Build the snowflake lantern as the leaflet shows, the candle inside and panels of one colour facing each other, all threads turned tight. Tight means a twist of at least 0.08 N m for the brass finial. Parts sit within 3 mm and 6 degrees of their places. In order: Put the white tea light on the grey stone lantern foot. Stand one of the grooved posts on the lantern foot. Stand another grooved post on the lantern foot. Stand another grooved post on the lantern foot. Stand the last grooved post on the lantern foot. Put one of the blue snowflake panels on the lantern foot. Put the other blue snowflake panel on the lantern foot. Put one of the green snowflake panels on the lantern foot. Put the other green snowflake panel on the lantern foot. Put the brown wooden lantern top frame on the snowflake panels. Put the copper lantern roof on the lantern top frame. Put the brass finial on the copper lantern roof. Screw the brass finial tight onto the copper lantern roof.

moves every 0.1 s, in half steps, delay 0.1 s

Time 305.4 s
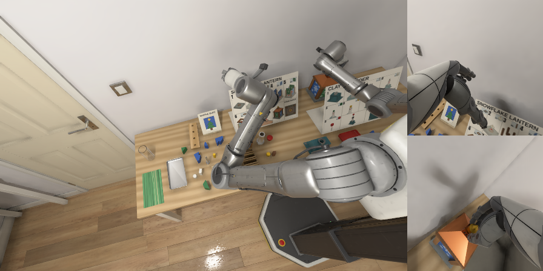C559 R660719472500600500588500548023t515529634i526569635m507569636r489547560e672684379 L518649407535572559579511439104t509510633i525388635m506387635r489387631e495679304

R501498498500496500500m500501499
R501498498500476500500t500497500i500504500m500505500r500498504
R502498496500450500500r500499505
R504498497500422500500i500504500r500499506
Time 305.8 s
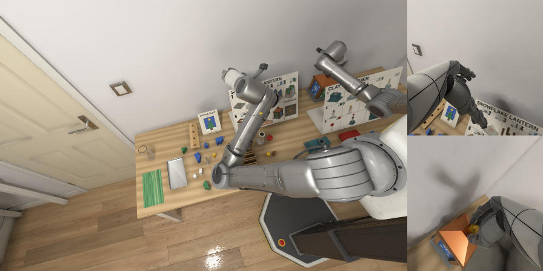C559 R660719472500600500584500554025t515529634i526571635m507571635r489546561e674685378 L518649407536572559579511439104t509510633i525388635m506387635r489387631e495679304

R504498497502402501500r500499506e604504467
R504498497501392503500r500499505
R504498497501390503500r500498504
R501498498501390503500r500499502
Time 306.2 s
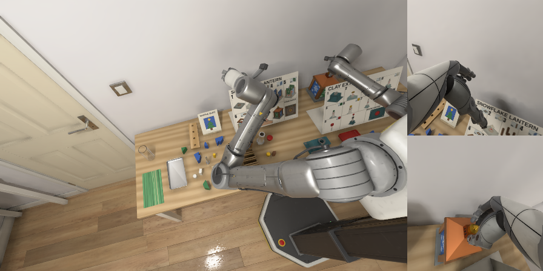C559 R660719472501600499523500597032t515526634i526575635m507575636r489544570e699684370 L518649407536572559579511439104t509510633i525388635m506387635r489387631e495679304

R501498498501390503500
R501496498500390504500
R501494498498392504500
R503494499498392504500
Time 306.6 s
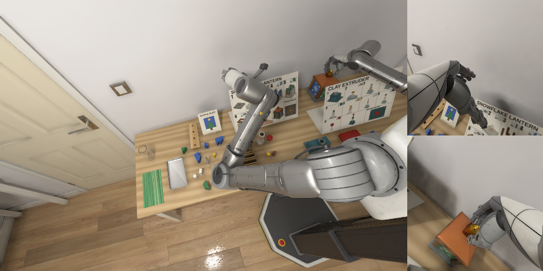C559 R660720472502600500454501589032t515526634i526575635m507575636r489543571e714674373 L518649407535572559579511439104t509510633i525388635m506387635r489387631e495679304

R503494499498392504500
R503494499498390504500
R498492499498394504500
R495492497498410504500
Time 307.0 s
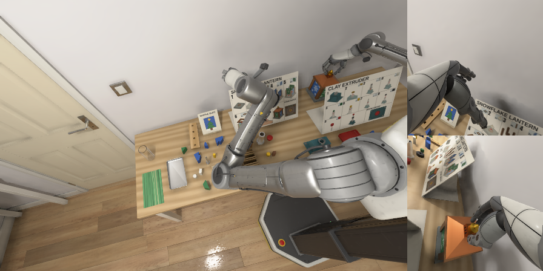C559 R661720472502600500405502530032t515526634i526575635m507575636r489543571e717658386 L518649407535572559579511439104t509510633i525388635m506387635r489387631e495679304

R496492498498432504500
R497492496499460502500
hold
hold
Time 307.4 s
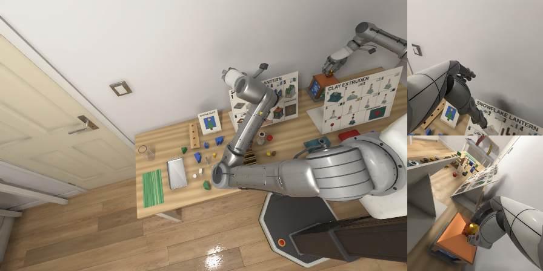C559 R661720472499600501402499480032t515526634i526575635m507575636r489543571e705652397 L518649407535572559579511439104t509510633i525388635m506387635r489387631e495679304

hold
hold
R499498497
hold
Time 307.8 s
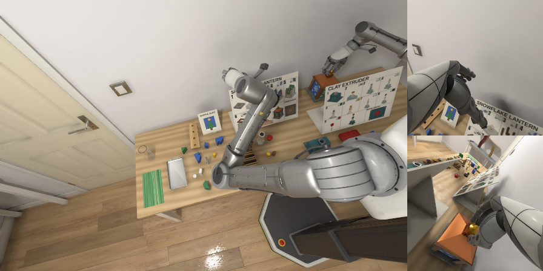C559 R661719472500600500402500479032t515526634i526575635m507575636r489543571e704652398 L518649407535572559579511439104t509510633i525388635m507387635r489387631e495679304

R500496496
Rt501504500i500496500m500496500
Rt501505500i500495500m500494500
Rt501505500i500495500
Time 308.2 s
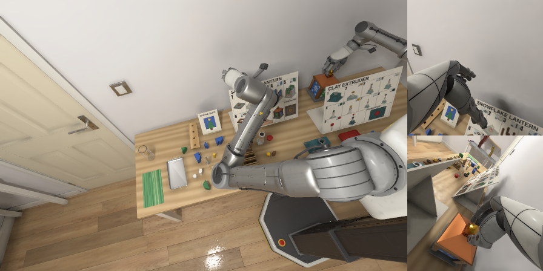C559 R661719472500600500402500479031t515527634i526574635m507574636r489543571e705652398 L518649407535572559579511439104t509510633i525388635m506387635r489387631e495679304

Rt501504500i500495500m500494500
Rt501504500i500495500m500494500
Rt500499500i500495500m500497500
Rt500501500i499499500m500498499
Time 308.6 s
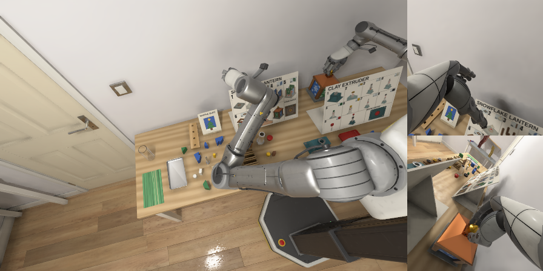C559 R661719472500600500402500479020t515531634i526567636m507567636r489543571e705652398 L518649407535572559579511439104t509510633i525388635m506387635r489387631e495679304

Rt501510498i499497499m500495498r500500499
Rt502519494i498494497m500492496r500500497
Rt502523492i498490496m500489495
Rt502522493r500500497
R499498497t502521493i499489497m499488495r500500497
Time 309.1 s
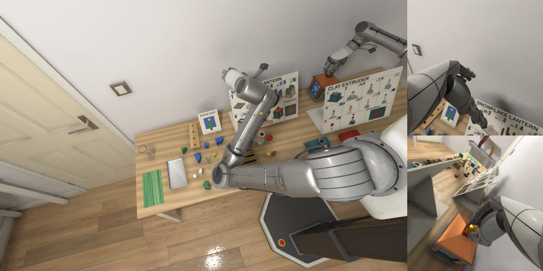C559 R661719472500600500402500479017t516533634i525566635m507566636r489543568e705652398 L518649407535572559579511439104t509510633i525388635m507387635r489387631e495679304

R499498497500514500500t502521493r500500497
R499498497500536500500t502521493r500500497
R502500496501564498500t502521493r500501497
R502500496501592498500t502521493r500501497
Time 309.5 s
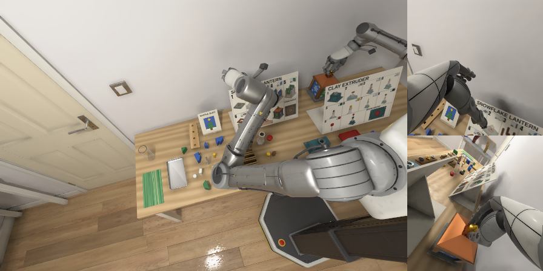C559 R660719472500600500400500497016t516533634i527565635m506565635r489544564e712655392 L518649407536572559579511439104t509510633i525388635m506387635r489387631e495679304

R502500496500606500500t502521493r500501497
R500500496502610501500t502521493m500490496r500501498e538554429
R496500496504610502500t502522493
R495498497504610502500t502522493r500502499
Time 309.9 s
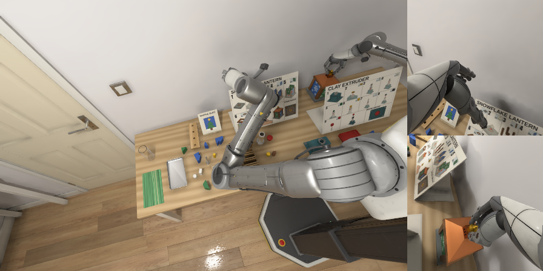C559 R661719472501600498419502559016t516533634i527565635m507565635r489545561e720661381 L518649407535572559579511439104t509510633i525388635m506387635r489387631e495679304

R496498498503610499500t502522493
R497498496504612497500t502522493
R497498496504612497500t502521493
R497498496501612498500t502521493
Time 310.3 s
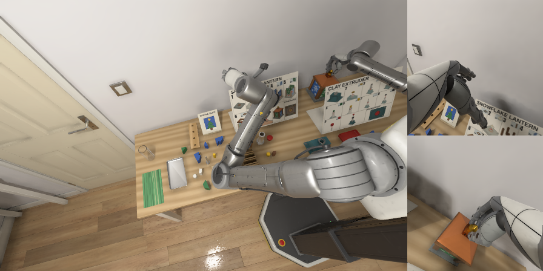C559 R661719472499600499487501599016t516533634i527565635m507566636r489547560e711677372 L518649407535572559579511439104t509510633i525388635m507387635r489387631e495679304

R496498498499612497500t502521493
R496498498500612496500t502521493
R497498496500600496500t502521493
R497498496500580496500t502521493
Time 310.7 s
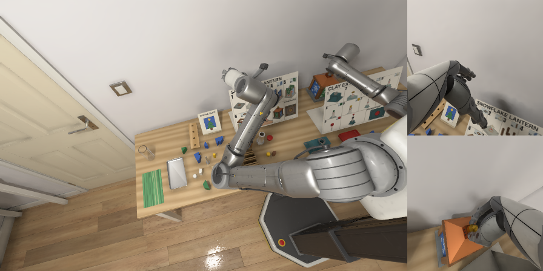C559 R661719472498600500571501571016t516533634i527565635m507566636r489547560e681685376 L518649407535572559579511439104t509510633i525388635m507387635r489387631e495679304

R497498496499554497500t501511497i499495498m500494498
Rt500499500i500499500m500499500
R502498496499506497500i500501500m500501500
R502498496
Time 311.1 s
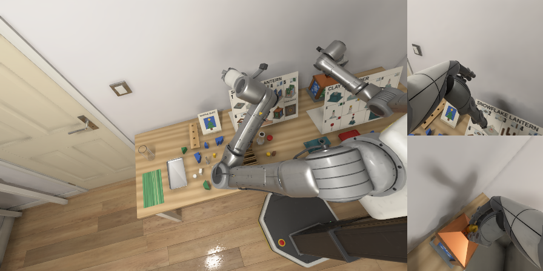C559 R660719472499600501589500545019t515531634i527566636m507566636r489547560e673683379 L518649407535572559579511439104t509510633i525388635m506387635r489387631e495679304

Rt500500499i500501500m500501500
Ri500501500m500501500
Rt500498500i500503500m500503500
Rm500502499
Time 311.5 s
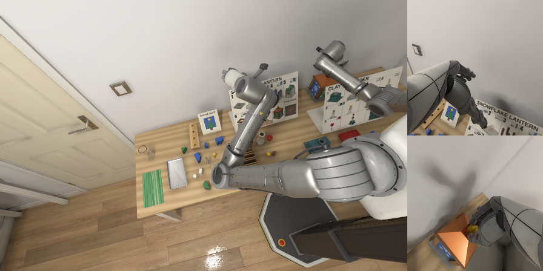C559 R660719472500600500589500545021t515531634i527568636m507568636r489547560e673683379 L518649407535572559579511439104t509510633i525388635m507387635r489387631e495679304

R501498498500486500500t499497500i500504499m500504499
R501498498500462500500t499496500i499505500m500505500r500498505e539506488
R504498497500434500500t500498500m500504500r500497507
R505498498499410502500r500497507
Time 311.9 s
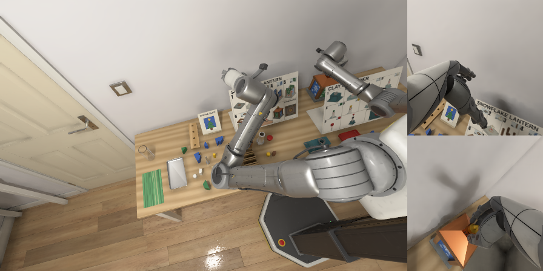C559 R660719472501600500579500561030t515527634i526573635m507574636r489545563e681685376 L518649407536572559579511439104t509510633i525388635m506387635r489387631e495679304

R504498497499394502500r500499506e614496470
R501498498501388503500
R501498498501386503500r500500503
R501496498501386503500
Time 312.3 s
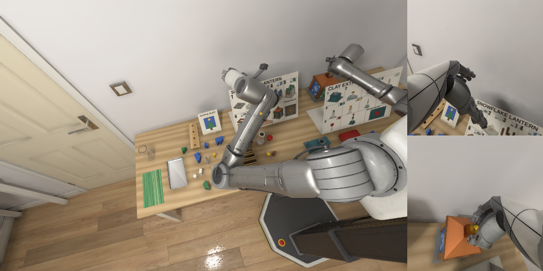C559 R660720472501600499525500597031t515527634i526574636m507575635r489543570e699684372 L518649407536572559579511439104t509510633i525388635m506387635r489387631e495679304

R503494499500388504500
R504496497500388504500
R503496499500388504500
R504494500498388504500
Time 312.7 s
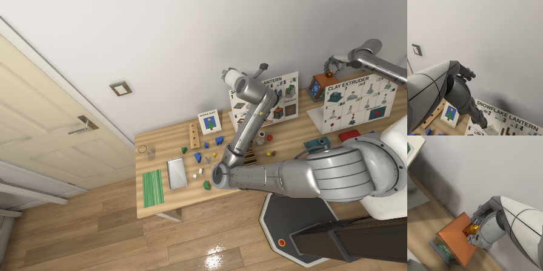C559 R660720471502600500445501584031t515527634i526574636m507575635r489543571e718670375 L518649407535572559579511439104t509510633i525388635m506387635r489387631e495679304

R504492502498390504500
R500492500498388504500
R495490497498398504500
R495490497498418504500
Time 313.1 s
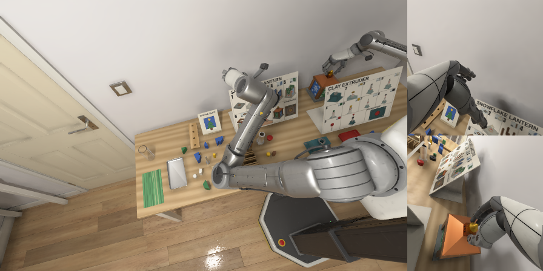C559 R661720472502600501402501517031t515527634i526574636m507574635r489543571e716655390 L518649407535572559579511439104t509510633i525388635m507387635r489387631e495679304

R497492496497446501500
R498494495497474501500
hold
hold
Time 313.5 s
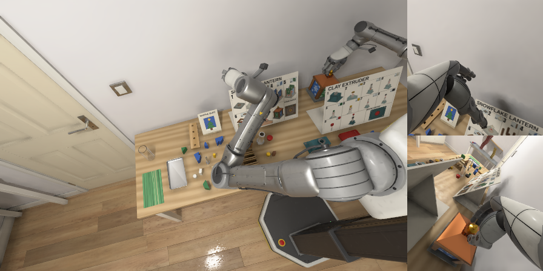C559 R660719472499600500403499475031t515527634i526574636m507575635r489543571e704650399 L518649407535572559579511439104t509510633i525388635m507387635r489387631e495679304

hold
hold
hold
R501496498501500498500
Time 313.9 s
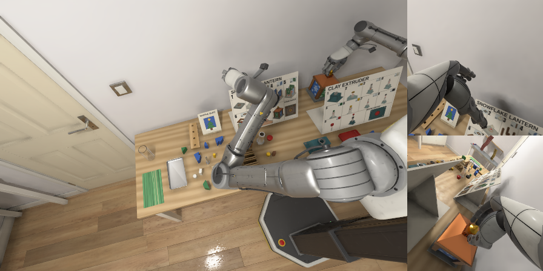C559 R661719472499600500403499475031t515527634i526574636m507575635r489543571e703650399 L518649407535572559579511439104t509510633i525388635m506387635r489387631e495679304

Rt500503500i500496500m500496500
Rt501504500i500494500m500495500
Rt501504500i500494500m500495500
Rt501504500i500494500m500495500
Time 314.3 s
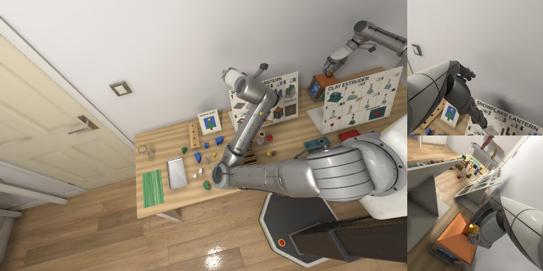C559 R661719472500600500403500475024t515530634i526570636m507571635r489543571e703650399 L518649407535572559579511439104t509510633i525388635m507387635r489387631e495679304

Ri500494500m500495500
Rt500500501i500499500m500495500
Rt500503499i499497499m500498499
Rt501513497i498494498m499496498r500500498
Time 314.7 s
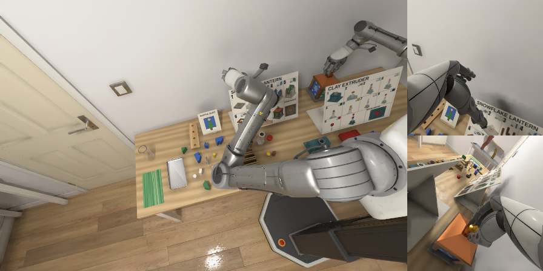C559 R661719472500600500403500475020t515530635i526567636m507566636r489543571e703650399 L518649407535572559579511439104t509510633i525388635m506387635r489387631e495679304

Rt502517495i498492497m499495497r500500497
Rt501515495m499494497r500500497
Rt501515495i499490497m500492497r500500497
Rt501515495r500500497
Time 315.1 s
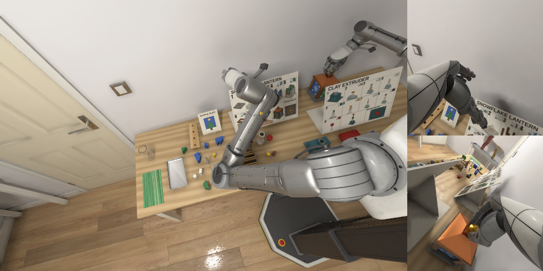C559 R661719472500600500403500475017t516533634i525566635m506566635r489543568e703650399 L518649407535572559579511439104t509510633i525388635m506387635r489387631e495679304

R499498497500512500500t501516495r500500497
R499498497500534500500t501516495r500500497
R500498496500558500500t501517495r500501497
R502498496502580501500t501518495i498490497m500492497r500501497
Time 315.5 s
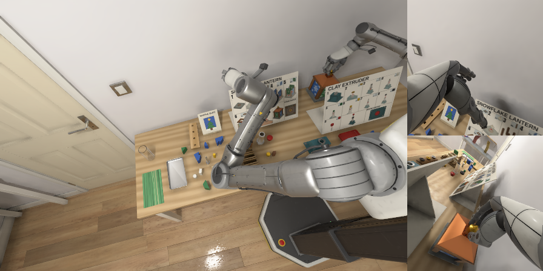C559 R660719472500600499400500491017t516533634i526565636m507566635r489543564e707651397 L518649407536572559579511439104t509510633i525388635m507387635r489387631e495679304

R502498496503594499500t501520494m499491496
R500498496502598501500t501521493i497489496m499490496r500501498
R498498495502598501500t501521493e530546441
R496498496504598502500t501521493r500501499
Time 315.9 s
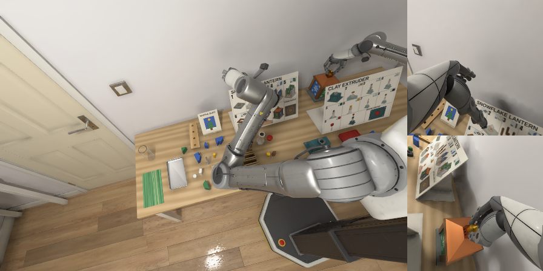C559 R661719472501600499417501556016t516533634i526565636m506566635r489545561e721657384 L518649407535572559579511439104t509510633i525388635m506387635r489387631e495679304

R495498497504600500500t501521493r500502499
R496498498503600499500t501521493
R499498497503600499500t501521493
R499498497501598498500t501521493
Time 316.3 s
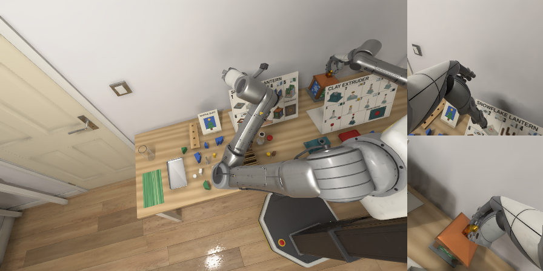C559 R661719472499600499483501599016t516533634i526565635m506566635r489547560e714675373 L518649407535572559579511439104t509510633i525388635m507387635r489387631e495679304

R499498497502600496500t501521493
R498498499502600496500t501521493
R496498498500600496500t501521493m500491496
R497498496499598497500t501521493
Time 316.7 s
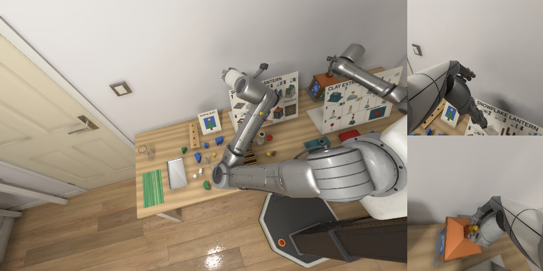C559 R661720472498600500545501589016t516533634i526565635m506566635r489547560e699683373 L518649407535572559579511439104t509510633i525388635m506387635r489387631e495679304

R497496496499590497500t500521493
R497498496499572497500t500521493
R500498496499548497500t500511497i499495498m500495498
R500498496499522497500t500501500i500501500m500499500
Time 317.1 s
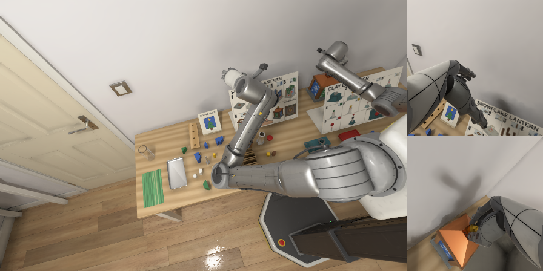C559 R660719472499600501587501549016t516533634i526565635m506566635r489547560e678683379 L518649407535572559579511439104t509510633i525388635m506387635r489387631e495679304

Rt500499500m500501500
hold
R501498498t500499500i500501500m500501500
hold
Rt500498500i500502500m500502500
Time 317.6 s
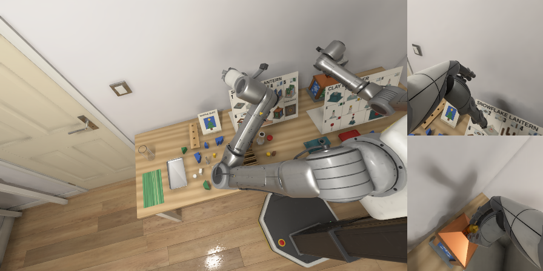C559 R660719472500600500590500544021t515531634i526568636m506568636r489547560e675683380 L518649407535572559579511439104t509510633i525388635m507387635r489387631e495679304

hold
Rt500500499i499501500m500501499
Rt500501500
R501498498500488500500t500499500i500503500m500503500e515496501
